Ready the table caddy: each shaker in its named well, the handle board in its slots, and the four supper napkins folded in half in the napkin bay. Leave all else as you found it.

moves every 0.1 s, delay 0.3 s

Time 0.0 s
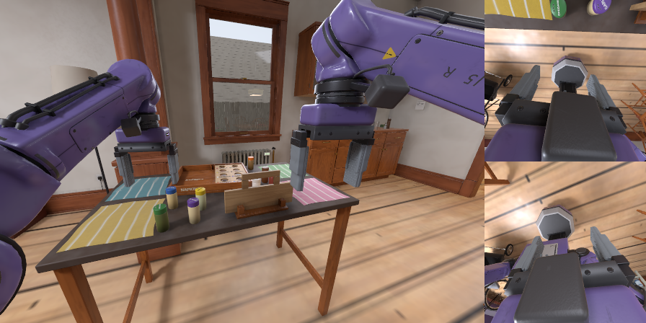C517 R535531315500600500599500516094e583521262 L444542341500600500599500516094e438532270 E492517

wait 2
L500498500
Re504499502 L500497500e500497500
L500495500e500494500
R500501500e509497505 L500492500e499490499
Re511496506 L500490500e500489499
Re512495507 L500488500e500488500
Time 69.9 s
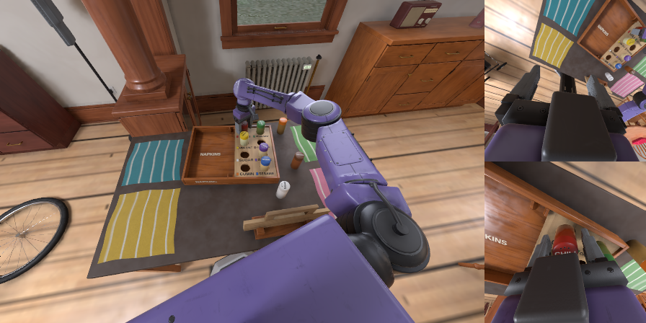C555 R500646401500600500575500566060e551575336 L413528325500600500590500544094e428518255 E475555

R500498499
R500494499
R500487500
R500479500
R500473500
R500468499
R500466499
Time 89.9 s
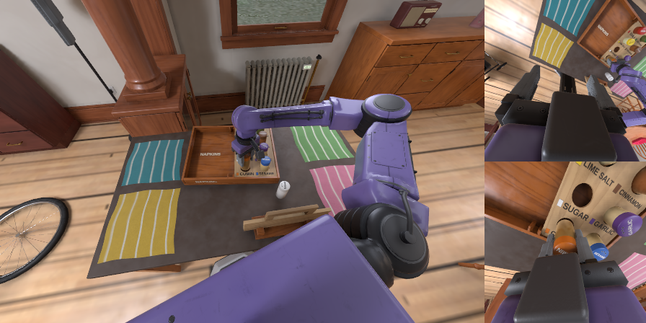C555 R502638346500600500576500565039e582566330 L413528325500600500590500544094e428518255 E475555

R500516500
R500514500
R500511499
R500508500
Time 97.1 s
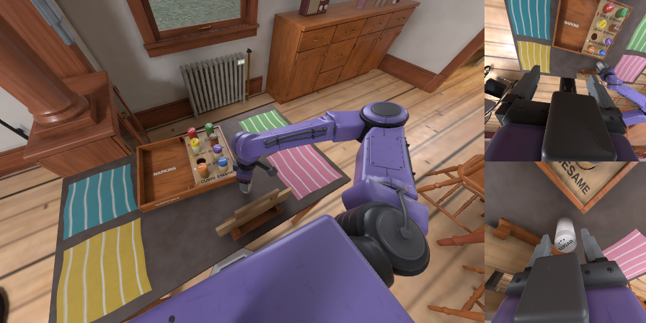C555 R503644325501600500525500597060e584570329 L413528325500600500590500544094e428518256 E475555

hold
hold
hold
R500499500500500500495
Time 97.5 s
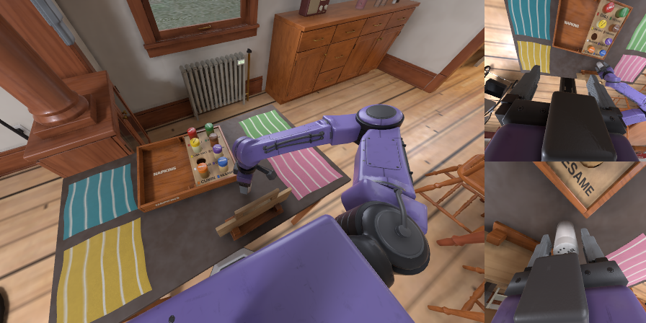C555 R503649325500600500525500597060e584573329 L413528325500600500590500544094e428518256 E475555

hold
hold
R500500500500500500495
hold
R500500500500500500495
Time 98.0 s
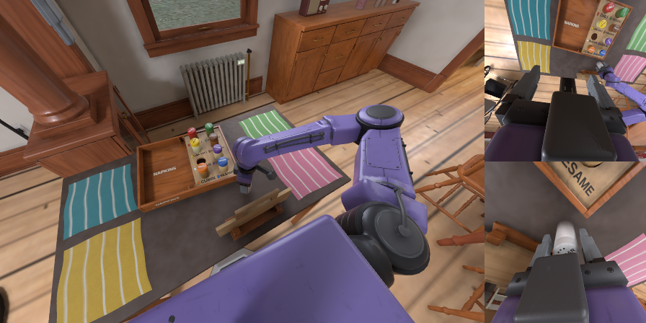C555 R503649325500600500525500597055e584573329 L413528325500600500590500544094e428518256 E475555

hold
R500500500500500500495
hold
R500500500500500500495
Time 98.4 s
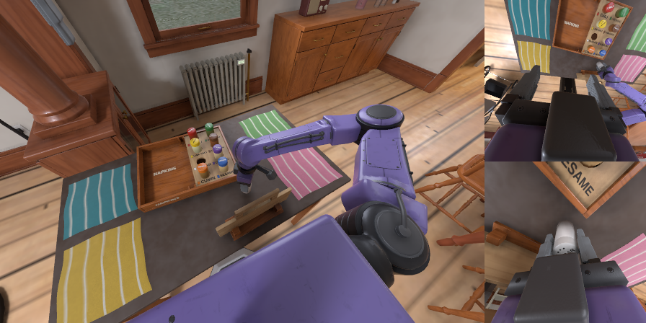C555 R503649325500600500525500597045e584573329 L413528325500600500590500544094e428518256 E475555

hold
hold
hold
R500500499500500500495
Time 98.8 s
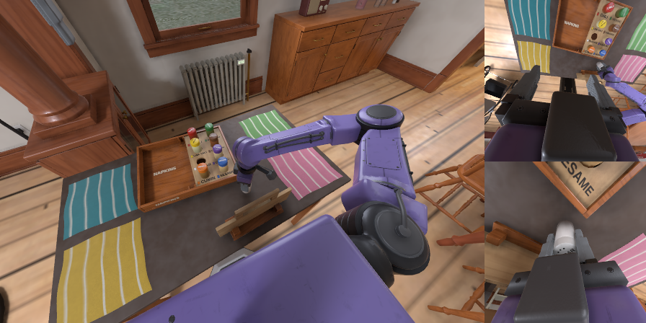C555 R503649325500600500525500597039e584573329 L413528325500600500590500544094e428518256 E475555

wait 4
R500492500
R500483500
R500470500e504490498
R500461500e505486497
R500450500e505482496
R499442501e503476496
R493435504e497472498
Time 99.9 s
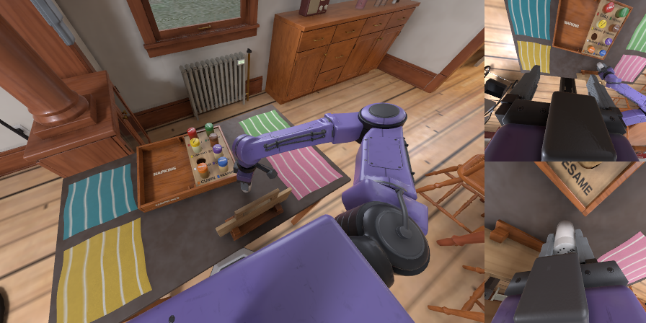C555 R503644325500600500525500597039e585570329 L413528325500600500590500544094e428518255 E475555

R484435509e487470502
R467449518e469474510
R452467528e452481516
R439485535e439489519
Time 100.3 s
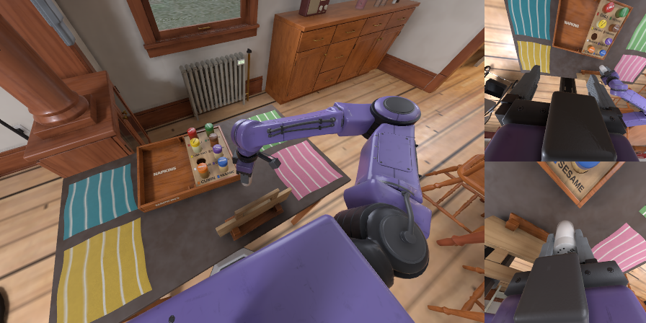C555 R502627326500600500525500597039e585563328 L413528325500600500590500544094e428518256 E475555

R433494539e432496518
R431499540e430500514
R431500539e430503509
R432501539e429505504
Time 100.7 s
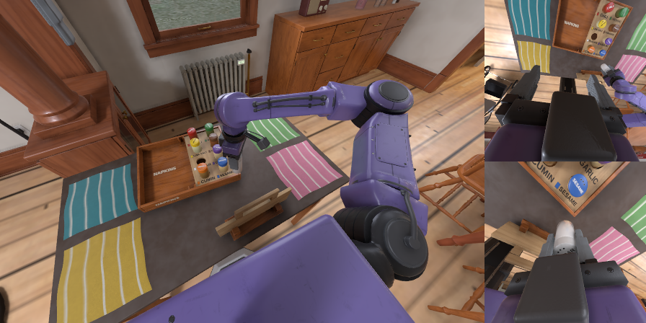C555 R491617332501600500525500597039e574558332 L413528325500600500590500544094e428518256 E475555

R434503537e430508500
R441511534501499501500e437512496
R451521529e445518495
R466532520e461522496
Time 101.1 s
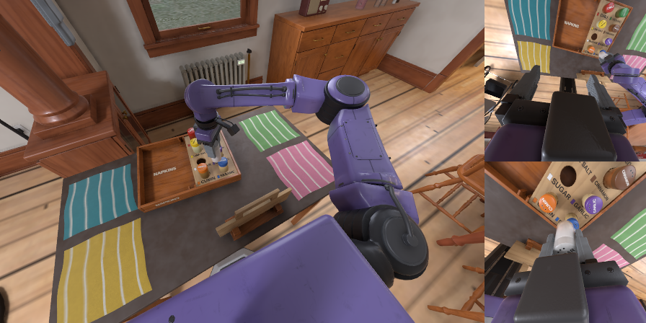C555 R468616345501600499525501597039e548559335 L413528325500600500590500544094e428518256 E475555

R480539512e477524498
R491540506e489522500
R497538502e495520500
R500532501e498516501
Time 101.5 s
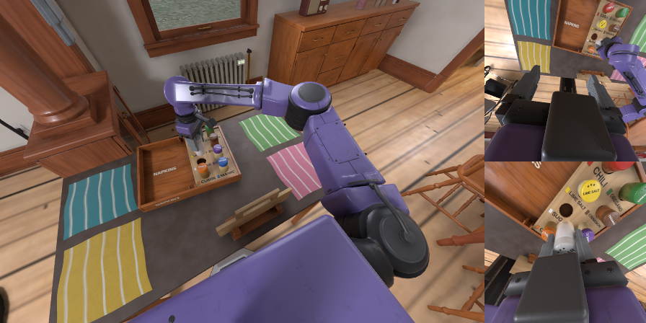C555 R453622353501600499524501597039e534564333 L413528325500600500590500544094e428518255 E475555

R501525500e499513500
R501516500
hold
hold
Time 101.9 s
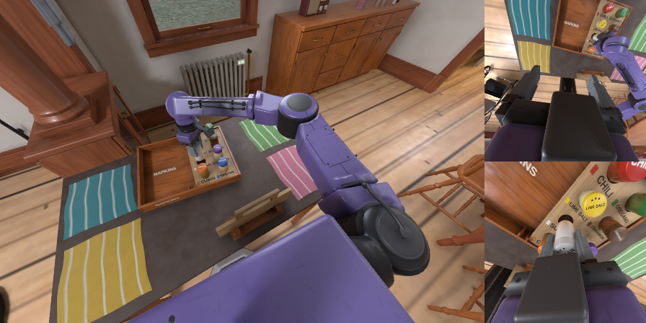C555 R452632354500600500524500597039e533569333 L413528325500600500590500544094e428518255 E475555

hold
R500500500
hold
hold
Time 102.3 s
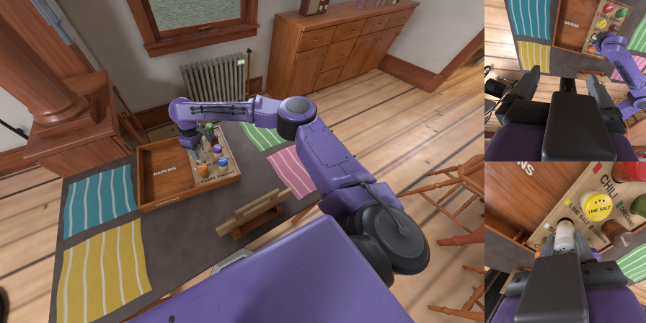C555 R452636354500600500524500597039e533570333 L413528325500600500590500544094e428518256 E475555

R499501500
R499502501500501500500
R499505501
R500508501
R500511500
R500513500
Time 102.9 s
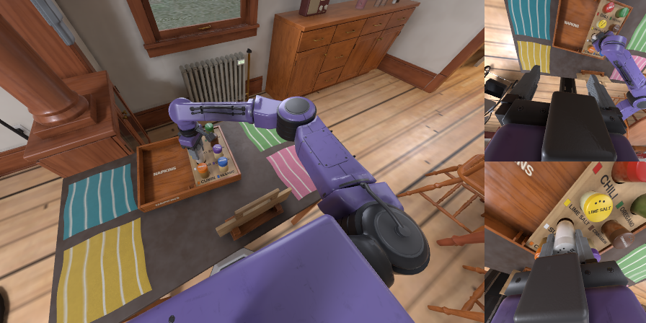C555 R452636354500600500524500597039e532571333 L413528325500600500590500544094e428518256 E475555

R500515500
R500516500
R500515500
R500513500
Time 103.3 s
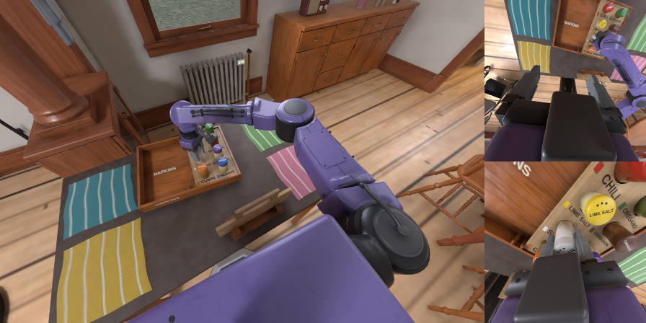C555 R452640354500600500525500597039e532572333 L413528325500600500590500544094e428518256 E475555

R500510500
R500507499
hold
hold
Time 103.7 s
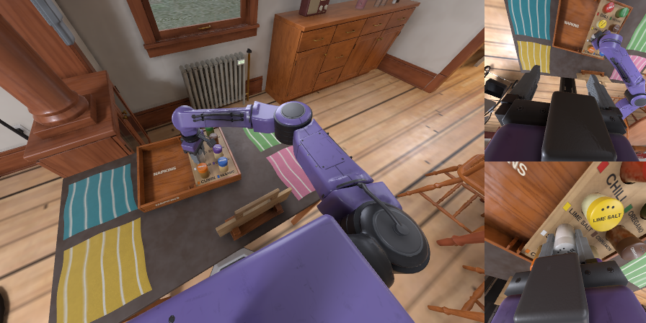C555 R452644354500600500525500597039e532574333 L413528325500600500590500544094e428518256 E475555

hold
R500501500500500500515
hold
hold
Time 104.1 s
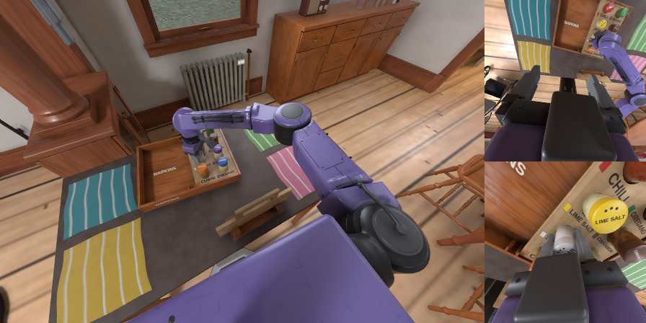C555 R452645354500600500525500597039e531575333 L413528325500600500590500544094e428518256 E475555

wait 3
R500496500
R500489500e501498500
R500480500e502494501
R500472500
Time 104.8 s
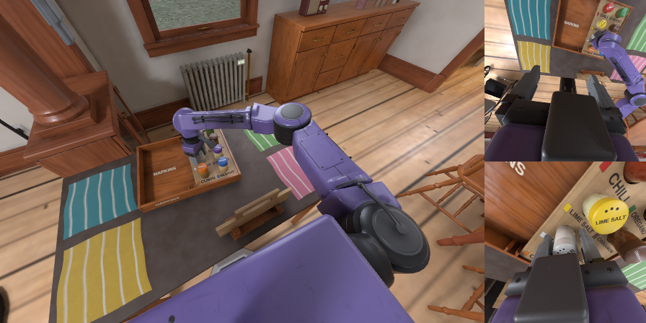C555 R452646354500600500525500597054e531575333 L413528325500600500590500544094e428518256 E475555

R501466500
R500461500
R500460500
R500463500e501482499
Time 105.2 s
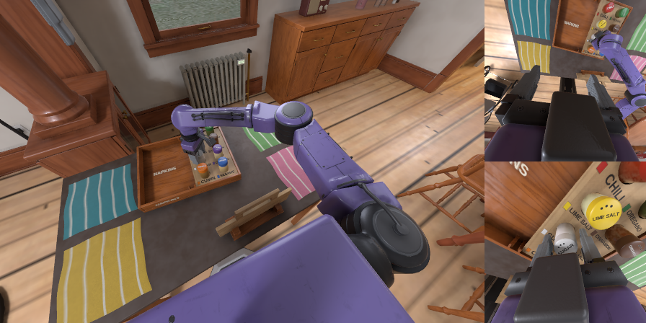C555 R452640354500600500525500597054e532572333 L413528325500600500590500544094e428518256 E475555

R500471500e500489500
R500481500e501493499
Re500497500
hold
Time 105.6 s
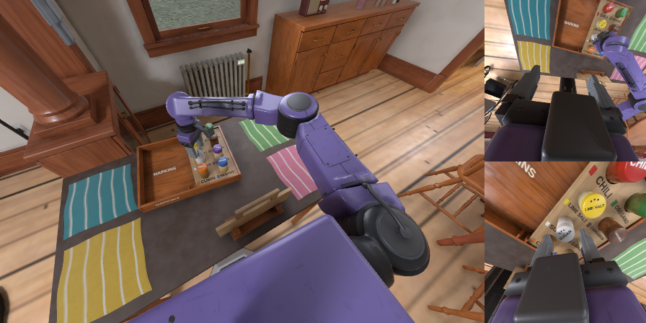C555 R452629354500600500525500597054e533566333 L413528325500600500590500544094e428518256 E475555

hold
hold
hold
R507495500 L500500500500500500460
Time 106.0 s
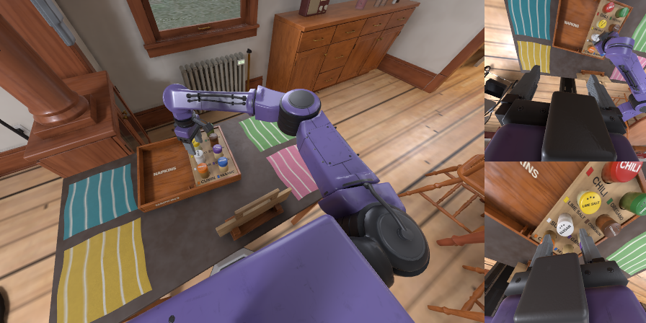C555 R452626354500600500525500597054e533566333 L413528325500600500590500544094e428518255 E475555

R514490499 L500500500500500500460
R524482500 L500500500500500500460
R532477499 L502500499500501500484
R541472500e542484504 L507503497500503500500
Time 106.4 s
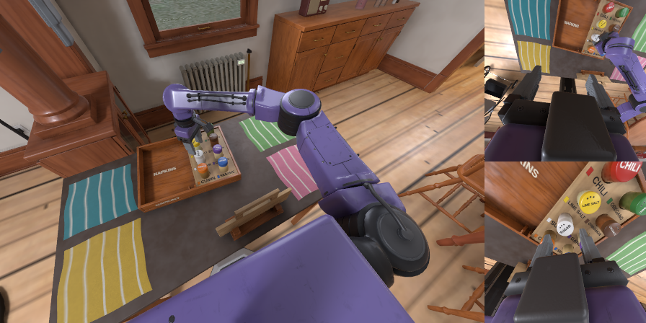C555 R453625354500600500525500597054e534565333 L413528325500600500590499544058e428518255 E475555

R549468500e548485503 L514507495500506500500
R558467501e557486500 L522513493500509500500
R566468502e561487497 L530518491500513500500
R572471504499497499500e567490492 L538523488500517500500
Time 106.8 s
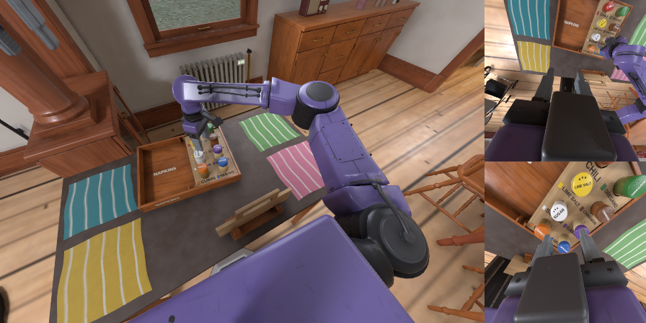C555 R463617354500600500525500597054e545560335 L415529324501600500591499542042e428516253 E475555

R576475505499494499500e566495489 L545527486500520500500
R578481507499492499500e566500485 L549530484501522500500
R579485508499492499500e566505481 L552531484501523500500
R579488508500493499500 L553533483500524500500
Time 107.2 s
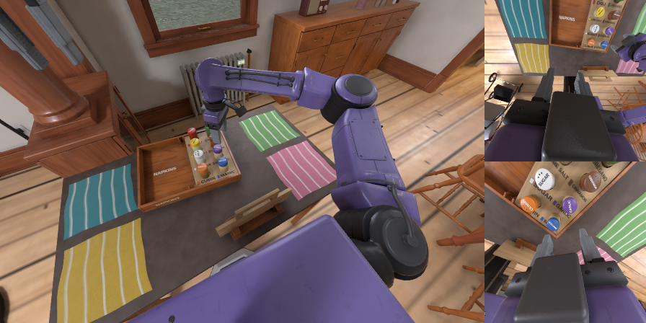C555 R481609355499600500524500597054e559558334 L423534322501600500595500530042e430511246 E475555

R580489509500493499500 L553533483500524500500e499492481
R580490509500493499500 L553534483499524500500e487498489
R580491509499493499500 L553533483500524500500e476503497
R577491509499493499500 L554533483500524500500e472508505
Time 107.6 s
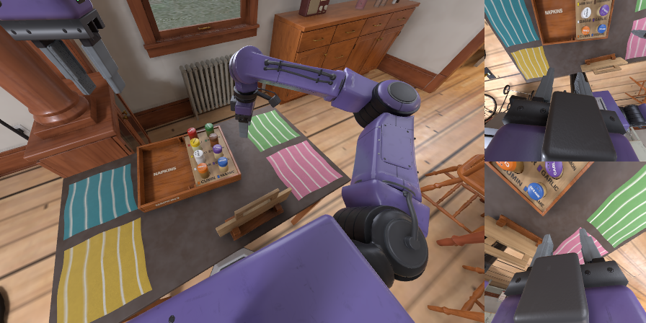C555 R504604358500600500516500599054e580558330 L438543318500600500600500507042e432506236 E475555

R575492509499493499500 L554532483500524499500e479508508
R571492508500494499500 L554532483500524499500e490506509
R566493508500494500500 L554532483500524499500e500503509
R560493507500495500500 L554532483500524500500e507502510
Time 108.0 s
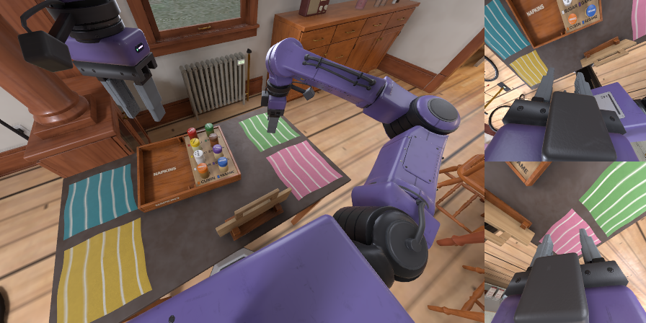C555 R530601362500600500508500600054e600562318 L457555312500600500598500479042e426506235 E475555

R553494506500495499500 L554533482500524500500
R545495505500496499500 L554533483500524500500
R539496505500497499500 L553534483500524499500
R531497504500497499500 L553533484500524499500
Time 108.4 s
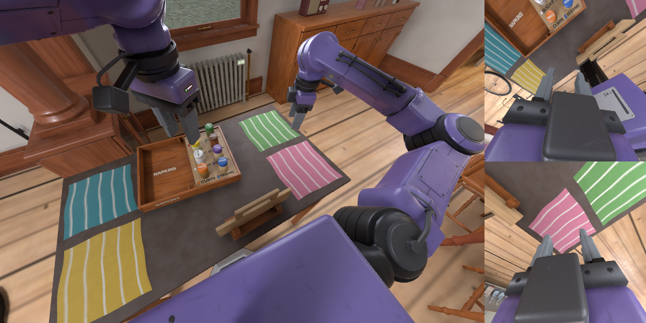C555 R548599364500600500502500600054e609566310 L473564308499600500589501455042e427507238 E475555

R525497503 L552532483500524499500
L547531485500524500500
R509499501 L540529487500524500500
L533526489500524499500
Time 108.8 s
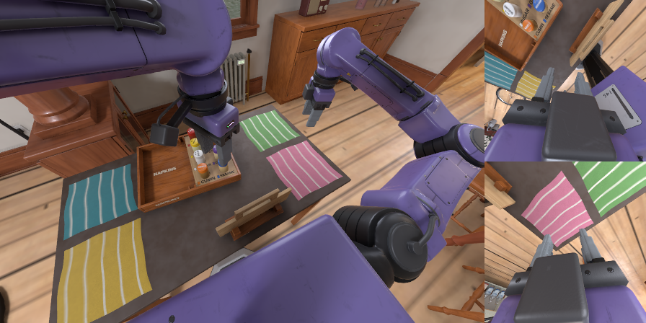C555 R559598366500600500499500600054e612568306 L489574303500600500576500434042e432509242 E475555

L527526491499523499500e507512520
L527533491500517499500e511512520
L529543491500511500500
L527550491
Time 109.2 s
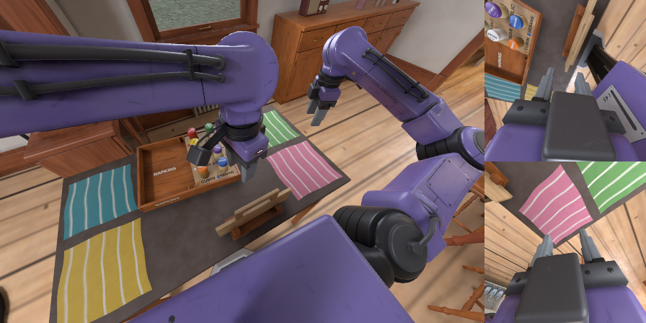C555 R561598366501600500498500600054e613568305 L499582300500600500559501420042e436510246 E475555

L523552492500502500500
L516550494
L509547496e513513515
L504541498e506515517
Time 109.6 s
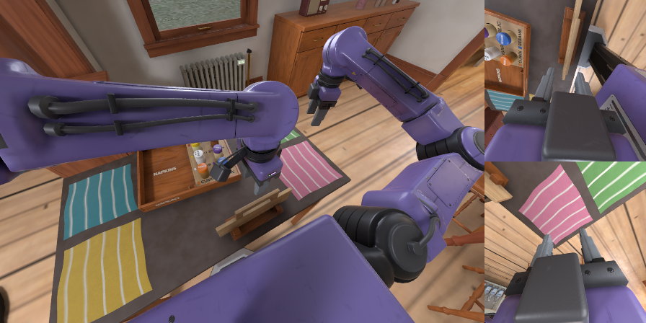C555 R561598366501600500498500600054e613568305 L508594297499600500549500413042e441514252 E475555

L502536499e500517519
L501529500e497517518
L501523500e496515515
L500515500e497510510
